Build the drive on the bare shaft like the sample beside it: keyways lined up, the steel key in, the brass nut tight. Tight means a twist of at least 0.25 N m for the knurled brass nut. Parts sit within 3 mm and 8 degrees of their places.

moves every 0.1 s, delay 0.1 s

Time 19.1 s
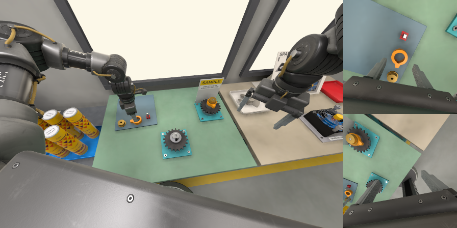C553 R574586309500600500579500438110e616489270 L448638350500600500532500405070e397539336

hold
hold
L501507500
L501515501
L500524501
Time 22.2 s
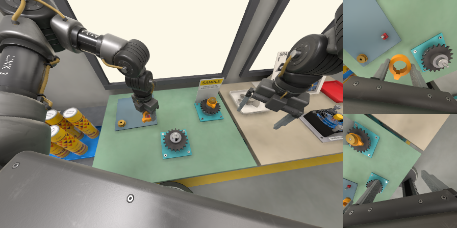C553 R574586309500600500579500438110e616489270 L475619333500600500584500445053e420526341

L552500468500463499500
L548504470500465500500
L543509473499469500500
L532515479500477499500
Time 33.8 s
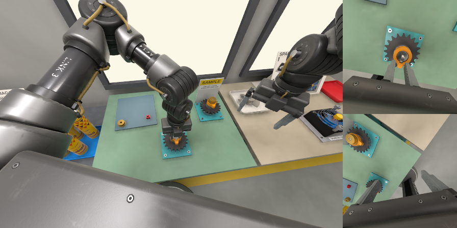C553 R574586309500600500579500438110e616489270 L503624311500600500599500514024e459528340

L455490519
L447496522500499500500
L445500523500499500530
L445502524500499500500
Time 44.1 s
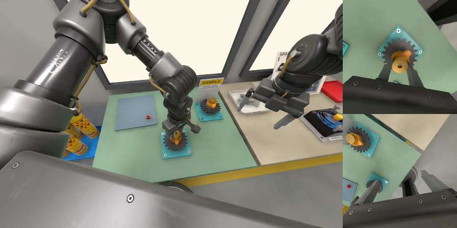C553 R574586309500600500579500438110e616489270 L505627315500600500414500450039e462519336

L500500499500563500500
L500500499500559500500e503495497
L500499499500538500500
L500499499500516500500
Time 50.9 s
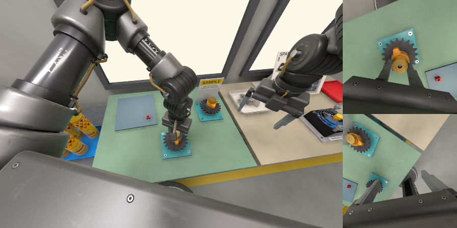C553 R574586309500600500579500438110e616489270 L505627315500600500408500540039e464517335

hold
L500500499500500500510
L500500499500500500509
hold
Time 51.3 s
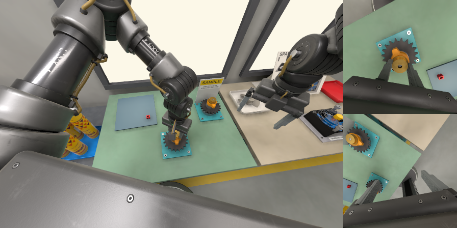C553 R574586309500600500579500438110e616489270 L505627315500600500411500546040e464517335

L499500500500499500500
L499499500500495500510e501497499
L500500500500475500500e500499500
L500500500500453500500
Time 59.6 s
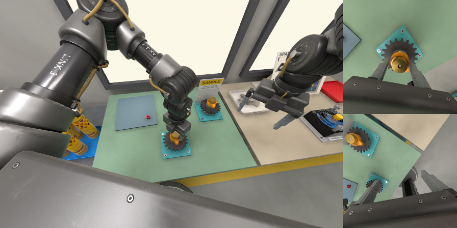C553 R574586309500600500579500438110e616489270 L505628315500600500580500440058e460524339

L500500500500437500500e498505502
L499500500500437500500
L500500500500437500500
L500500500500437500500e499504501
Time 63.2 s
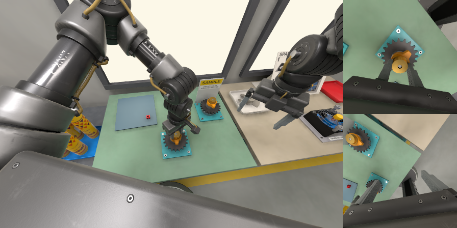C553 R574586309500600500579500438110e616489270 L505628315500600500419500441039e463520337

L500499500500563500500e504493496
L500499500500563500500
L500499500500550500500
L500499500500527500500
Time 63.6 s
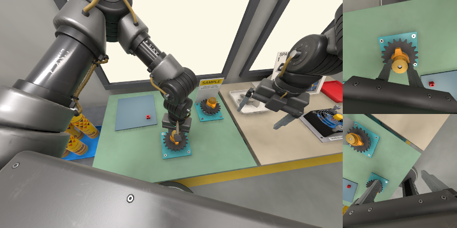C553 R574586309500600500579500438110e616489270 L505628315500600500406500533039e464518335

hold
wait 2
L500499500500500500510
L500499500500500500509
hold
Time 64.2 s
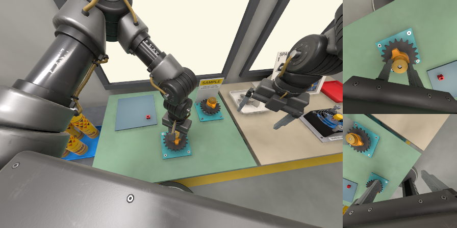C553 R574586309500600500579500438110e616489270 L505628315500600500411500546039e464518335

hold
L500500499500487500510
L500500499500463500500e499502501
L499500500500444500500
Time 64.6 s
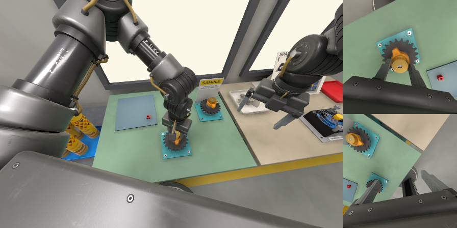C553 R574586309500600500579500438110e616489270 L505628315500600500409500541048e464517335

L499500500500437500500
L500500500500436500500e497505503
L500500500500436500500
L500500500500437500500
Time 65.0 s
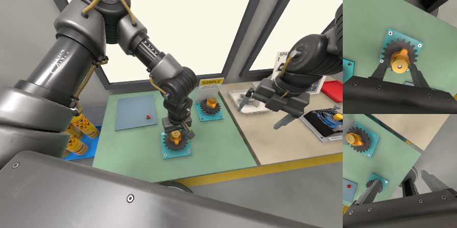C553 R574586309500600500579500438110e616489270 L505628315500600500408500461058e463519336

L500500499500437500500e498505502
L500500500501437500500
L500500500501436500500
L500500500500437500500e498505502
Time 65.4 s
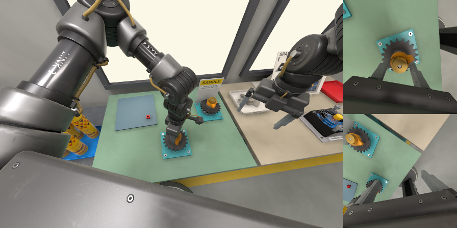C553 R574586309500600500579500438110e616489270 L505628315500600500472500404058e462521337

L500500500500436500500
L500500500500436500500
L500500500500436500500e498505502
L500500500500436500500
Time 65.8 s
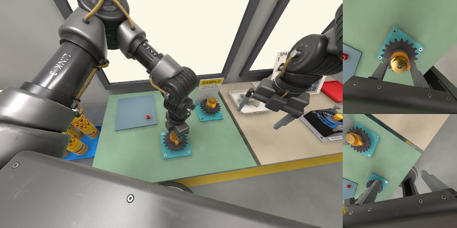C553 R574586309500600500579500438110e616489270 L505628315500600500556500417058e461524339

L500500499500437500500
L500500499500437500500e498506502
L499500500501437500500
L500500500501436500500
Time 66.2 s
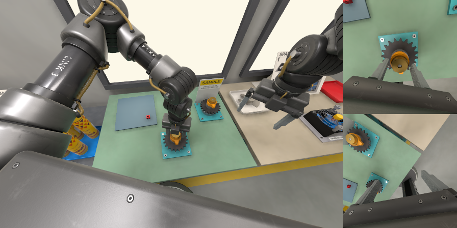C553 R574586309500600500579500438110e616489270 L505628314500600499600500491058e459526339

L500500500500436500500e499504501
L500500500500437500500
L500500500500436500500
L500500500500437500500e497505503
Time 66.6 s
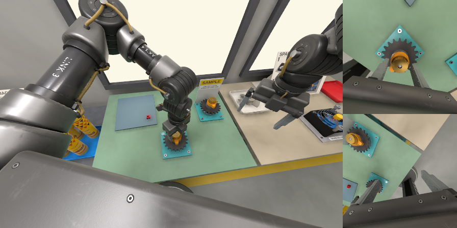C553 R574586309500600500579500438110e616489270 L505628315500600500570500572058e459528340

L500500500500436500500
L500500500500437500500e498503502
L500500500500437500500
L500500500500452500460
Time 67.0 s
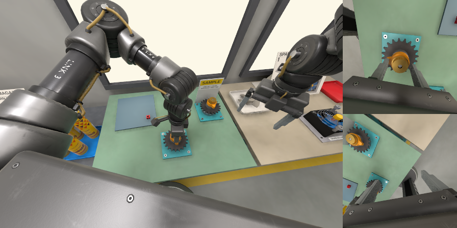C553 R574586309500600500579500438110e616489270 L505628315500600500488500599058e459530341

L500500499500478500460
L500500500500512500460
L500500500500540500460e502494498
L500500499500557500500
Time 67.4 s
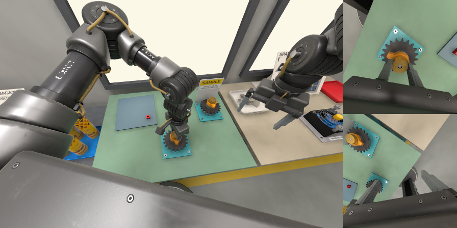C553 R574586309500600500579500438110e616489270 L505628315500600500455500589039e458531341

L500500499500562500500
L500500499500563500500
L500500499500563500500e502494498
L500500499500563500500
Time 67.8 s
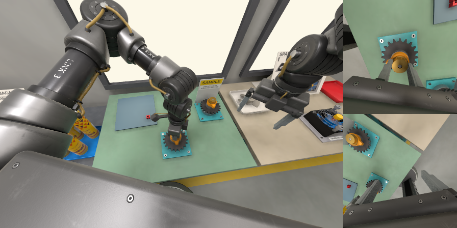C553 R574586309500600500579500438110e616489270 L505628315500600500535500594039e459529340

L500500500500562500500
L500500500500563500500e502495498
L500500500500563501500
L500500500500563501500
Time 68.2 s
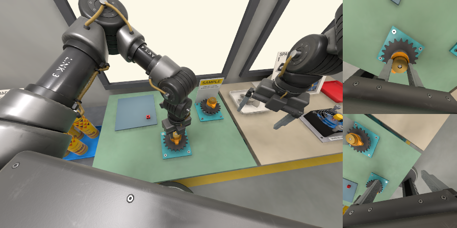C553 R574586309500600500579500438110e616489270 L505628315501600500594499533039e459527340

L500500500500563501500e504493497
L500500500500563500500
L500500500500563501500
L500500500500562501500e505495497
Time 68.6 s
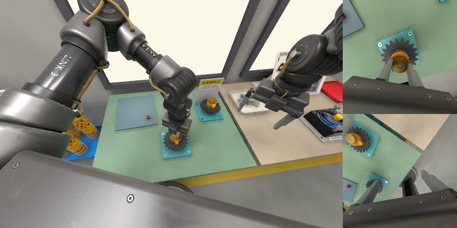C553 R574586309500600500579500438110e616489270 L505628315500600500586500448039e460525339

L500500500500562500500
L500500500500563500500
L500500500500564500500e503493497
L500500500500563500500
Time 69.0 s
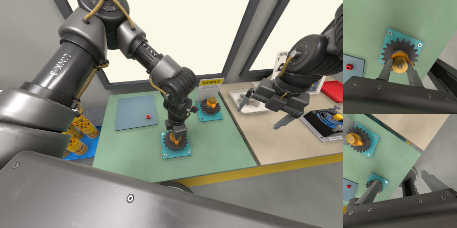C553 R574586309500600500579500438110e616489270 L505629315500600500516500401039e461523338

L500500499500563500500
L500500499500562500500e504494497
L500500499500562500500
L500500499500563500500
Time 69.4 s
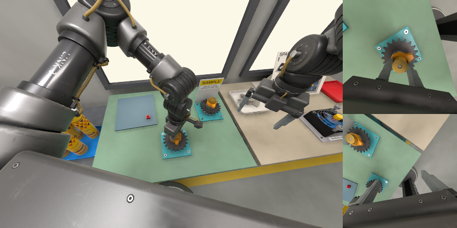C553 R574586309500600500579500438110e616489270 L505629315500600500443500418039e462521337

L500500499500563500500e504494496
L500500499500563500500
L500500499500563500500
L500500499500550500500
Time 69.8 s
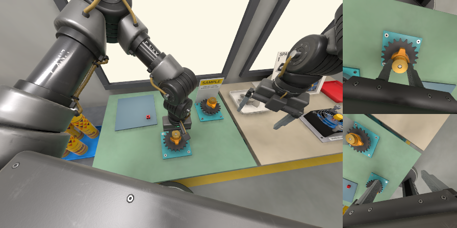C553 R574586309500600500579500438110e616489270 L505629315500600500400500502039e464518336

L500500499500527500500
hold
hold
hold
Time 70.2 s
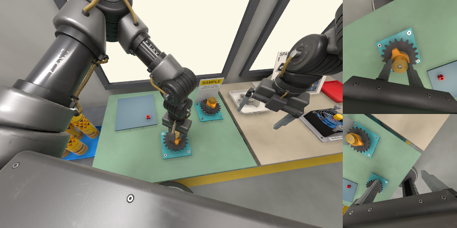C553 R574586309500600500579500438110e616489270 L505629315500600500411500546039e464518335

L500500499500500500510
L500500499500500500509
hold
L500499500500499500500
L500499501500486500510
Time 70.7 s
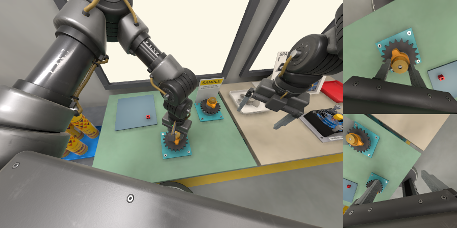C553 R574586309500600500579500438110e616489270 L505629314500600500411500546048e464518335

L500500501500463500500e499501501
L499500500500446500500
L499500500500439500500
L500500500500437500500e497505503
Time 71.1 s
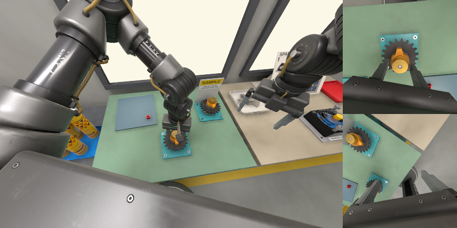C553 R574586309500600500579500438110e616489270 L505629315500600500400500505058e464518336

L500500500500437500500
L500500500500438500500
L500500499500438500500e498505502
L500500500500438500500
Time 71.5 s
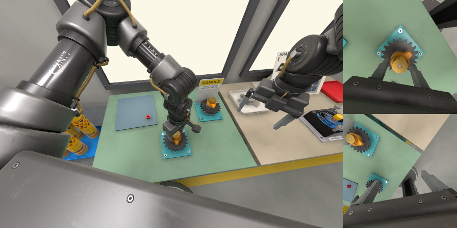C553 R574586309500600500579500438110e616489270 L505629315500600500424500434058e462521337

L500500500500437500500
L500500500500438500500
L500500500501437500500e500504501
L500500500501438500500
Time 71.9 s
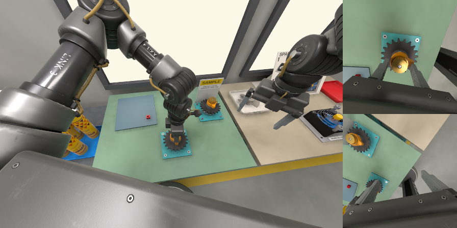C553 R574586309500600500579500438110e616489270 L505629315500600499512499401058e461523338

L500500499500437500500
L500500499500437500500e498504502
L500500500500437500500
L500500500500438500500
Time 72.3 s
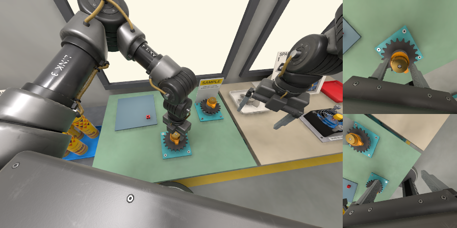C553 R574586309500600500579500438110e616489270 L505629314500600500584500446058e460525339

L500500500500437500500e498505502
L500500500500437500500
L500500500500437500500
L500500500500438500500e498504502
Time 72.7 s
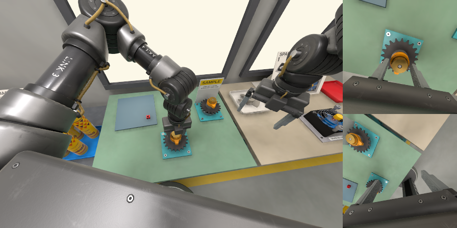C553 R574586309500600500579500438110e616489270 L505629315500600500596500530058e459527340

L499500500500438500500
L500500500500438500500
L500500499500437500500e500505501
L500500500500452500460
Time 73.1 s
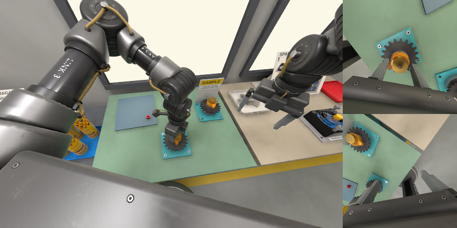C553 R574586309500600500579500438110e616489270 L505629315500600500539500592058e459529341

L500500500500479500460
L500500500500511500460
L500500500500538500460
L500500499500554500490e502494498
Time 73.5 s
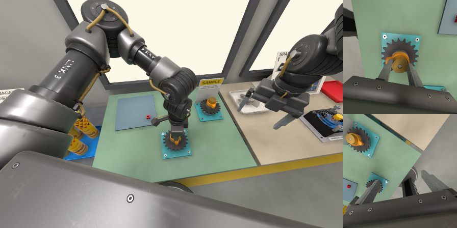C553 R574586309500600500579500438110e616489270 L505629315500600500505500600039e458530341

L500500499500559500490
L500500500500560500490
L500500500500559500500
L500500500500559500500e502493498
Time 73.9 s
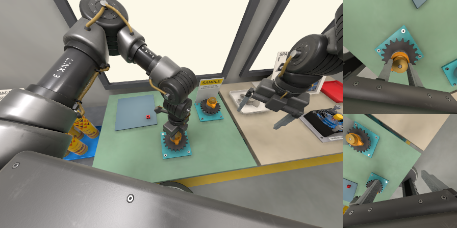C553 R574586309500600500579500438110e616489270 L505629315501600500574500567038e459528340

L500500500500559501500
L500500500500559501500
L500500500500560500500
L500500500500559500500e502494498
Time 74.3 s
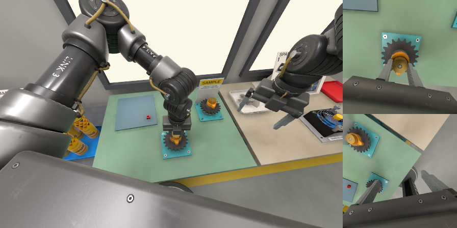C553 R574586309500600500579500438110e616489270 L505629315500600500600500491038e460526340

L500500500500560500500
L500500500500560500500
L500500500500559500500e503494497
L500500500500559500500
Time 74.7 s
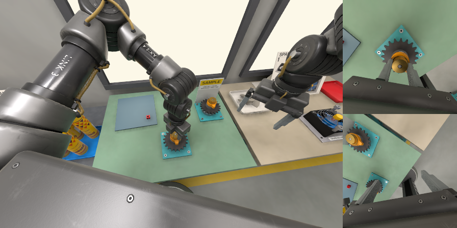C553 R574586309500600500579500438110e616489271 L505629315500600500560500420038e461525339

L500499500500559500500
L500499500500559500500
L500499499500560500500e503493497
L500499499500560500500
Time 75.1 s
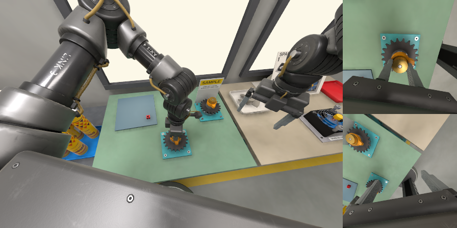C553 R574586309500600500579500438110e616489270 L505629315500600500483500401038e461523338

L500499499500562500490
L500500499500561500490e503494497
L500500500500561500490
L500500500500550500490
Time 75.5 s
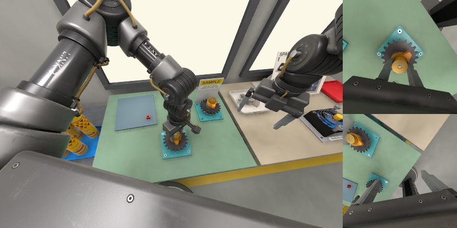C553 R574586309500600500579500438110e616489270 L505629315500600500417500445040e463520337

L500500500500527500461
L500499500500509500500
hold
hold
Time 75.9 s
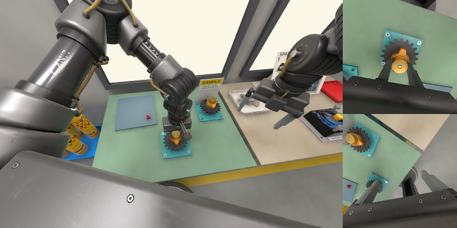C553 R574586309500600500579500438110e616489270 L505629315500600500401500485039e463519336

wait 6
L500499499500502500521
hold
hold
hold
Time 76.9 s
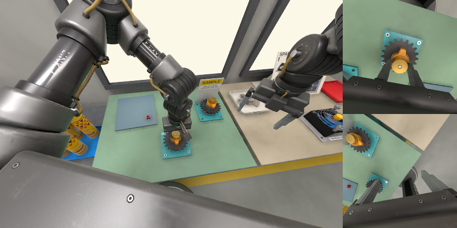C553 R574586309500600500579500438110e616489270 L505629314500600500401500486049e463519336

L500499500
hold
L500497500
L500492500
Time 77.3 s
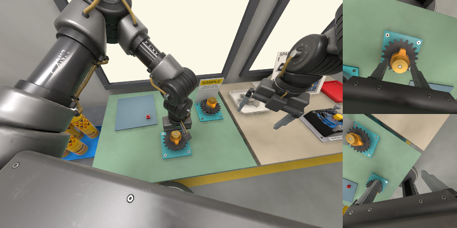C553 R574586309500600500579500438110e616489270 L505628314500600500401500487060e463519336

L500481500
L499469500
L499462500e489467488
L500461500
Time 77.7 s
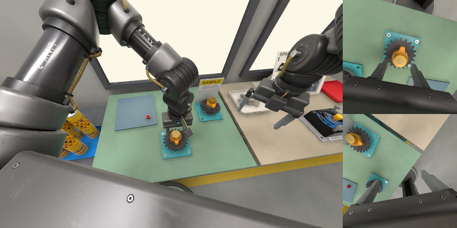C553 R574586309500600500579500438110e616489270 L505619314500600500401500487060e461513334

L500467500
L500476500
L500486500
L500492500
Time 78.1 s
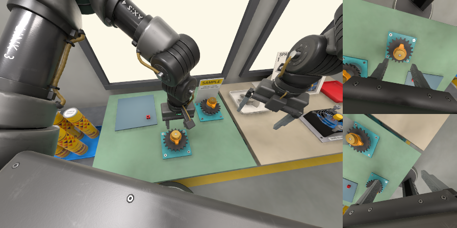C553 R574586309500600500579500438110e616489271 L505608315500600501401500487060e457503330

hold
L500499500
hold
hold
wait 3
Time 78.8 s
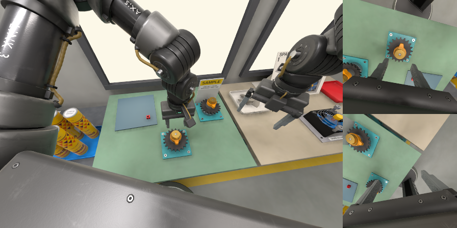C553 R574586309500600500579500438110e616489270 L505606314500600500401500487060e456501329

L500501500
hold
hold
hold
hold
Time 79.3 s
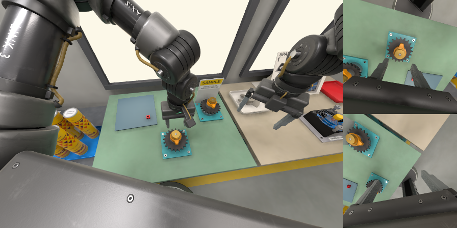C553 R574586309500600500579500438110e616489270 L505607314500600500401500487060e456501329

hold
hold
hold
hold
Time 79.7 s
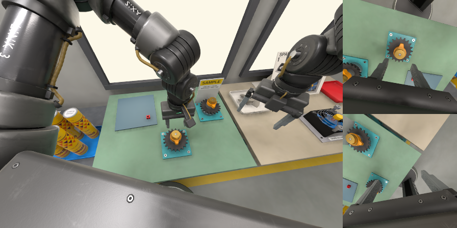C553 R574586309500600500579500438110e616489270 L505607314500600500401500487060e456501329

hold
hold
hold
hold
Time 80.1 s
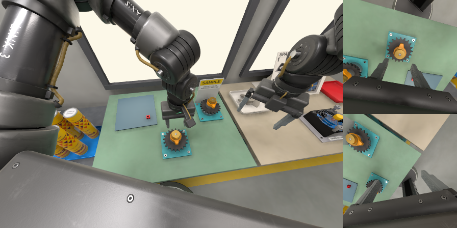C553 R574586309500600500579500438110e616489270 L505607314500600500401500487060e456501329

done
